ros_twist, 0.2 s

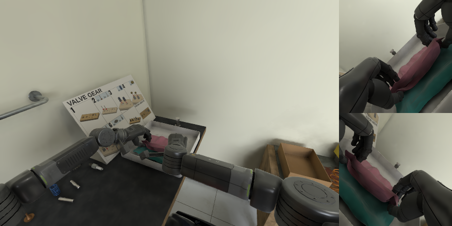R 682 81 33, 45 1 -89, 89 6 45, 18, tips 15 30 124, 21 62 125, 4 63 125, -12 63 122, -27 65 109. L 720 221 31, 39 -22 -89, -72 53 -45, 17, tips 15 -30 124, 21 -63 125, 4 -62 126, -13 -63 122, -28 -65 109. Base. Head 9 20. Camera 165 16 503, 87 14 -48, 15 -99 -2

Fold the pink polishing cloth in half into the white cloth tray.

right_twist: {linear: {x: -0.008, y: 0.002, z: 0.008}, angular: {x: 0.01, y: 0.05, z: 0.04}}
right_gripper: {position: 0.021}
right_thumb: {thumb_x: 0.001, thumb_y: -0.007, thumb_z: 0.002}
right_index: {index_x: 0.000, index_y: 0.007, index_z: 0.000}
right_middle: {middle_x: 0.000, middle_y: 0.008, middle_z: -0.001}
right_ring: {ring_x: 0.000, ring_y: 0.007, ring_z: 0.000}
right_little: {little_x: -0.001, little_y: 0.007, little_z: 0.000}
left_twist: {linear: {x: -0.010, y: 0.004, z: 0.008}, angular: {x: 0.02, y: 0.03, z: 0.01}}
left_gripper: {position: 0.021}
left_thumb: {thumb_x: 0.002, thumb_y: 0.007, thumb_z: 0.001}
left_index: {index_x: 0.000, index_y: -0.005, index_z: 0.003}
left_middle: {middle_x: 0.000, middle_y: -0.008, middle_z: 0.000}
left_ring: {ring_x: 0.000, ring_y: -0.005, ring_z: 0.000}
left_little: {little_x: 0.000, little_y: -0.007, little_z: 0.000}
cmd_vel: {linear: {x: 0.000, y: 0.000}, angular: {z: 0.00}}
head: {pan: 0.00, tilt: 0.00}
